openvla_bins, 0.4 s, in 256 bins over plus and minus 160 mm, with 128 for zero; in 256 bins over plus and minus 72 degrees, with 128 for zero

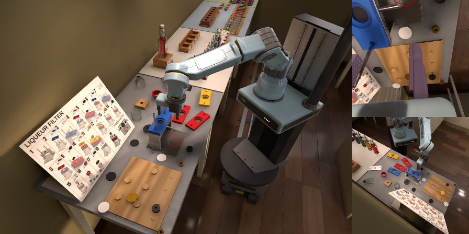R 1 -4 936, -1 69 72, 95 23 -21, 64. Base. Camera 1689, 1 -72 -69

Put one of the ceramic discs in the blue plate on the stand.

113 171 112 135 124 123 182 128 128 128
